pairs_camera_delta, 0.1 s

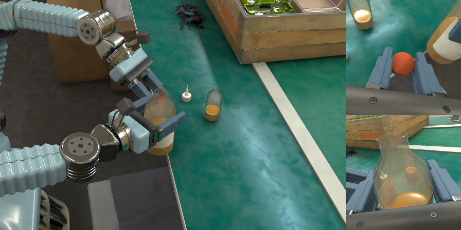R -14 -12 818, 70 -41 59, 71 51 -48, 71. L -37 -39 917, 64 75 13, -53 57 -63, 33. Camera 1435, 4 -72 -69

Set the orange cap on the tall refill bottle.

R: position x=-48 y=-7 z=+31 rotation rx=+0.3 ry=-3.6 rz=-3.5 grip=-14 | L: position x=-39 y=-21 z=+23 rotation rx=+0.7 ry=-0.2 rz=+0.2 grip=-6
